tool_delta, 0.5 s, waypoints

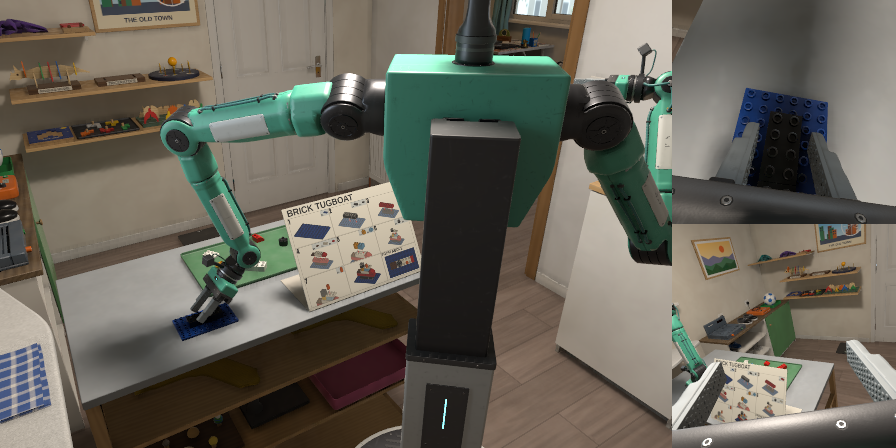R 615 304 1350, -86 7 50, 50 2 86, 110. L -387 863 1150, -62 69 -38, -52 0 85, 45. Base. Camera 1700, -1 46 89, 100 1 0

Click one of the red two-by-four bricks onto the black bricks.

R500500500500500500500 L529586488494500507500 B500500500
